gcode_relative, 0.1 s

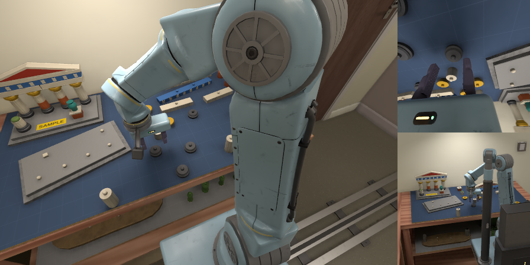R 388 165 60, 0 0 -100, 0 100 0, 50. Base. Camera 12 154 505, 61 -25 -75, -39 -92 0

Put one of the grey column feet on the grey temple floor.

G91 G1 X0.2 Y0.2 Z-5.0
